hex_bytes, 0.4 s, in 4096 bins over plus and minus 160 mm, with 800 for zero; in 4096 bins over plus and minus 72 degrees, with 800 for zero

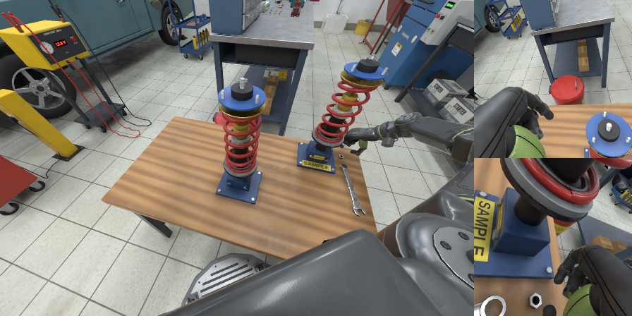R 486 537 489, 0 100 0, -68 0 73, 17, tips 17 25 106, 17 69 108, 6 44 74, -10 40 66, -22 39 60. L -99 21 295, 37 93 5, 14 0 -99, 44, tips 15 -6 124, 15 -87 126, 6 -43 74, -10 -40 66, -22 -39 60. Base. Camera 1204, 0 77 64, 100 0 0

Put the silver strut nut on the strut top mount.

8098119A17FF8037F2D40800800800800800800800800800800800800800800800800800800800800800891800800800800800800800800800800800800800800800800800800
